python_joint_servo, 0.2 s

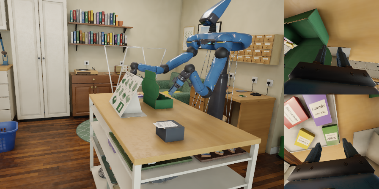R joints -5 56 45 -2 -92 10, 755 -164 910, 17 -1 -99, 9 100 0, 69. L joints 19 25 111 29 -112 -26, 591 290 979, 45 -32 -83, 43 90 -11, 36. Torso joints 613. Base. Camera 1389 1654 1309, -38 -90 -22, -93 38 5
right.servo_j([-0.084, 0.975, 0.794, -0.027, -1.602, 0.169])
right.gripper.move(0.069)
left.servo_j([0.340, 0.437, 1.933, 0.509, -1.956, -0.462])
left.gripper.move(0.036)
torso.move(0.613)
base.move(0.000, 0.000, 0.000)

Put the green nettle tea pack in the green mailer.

right.servo_j([-0.084, 0.970, 0.803, -0.025, -1.600, 0.168])
left.servo_j([0.341, 0.437, 1.932, 0.510, -1.956, -0.462])
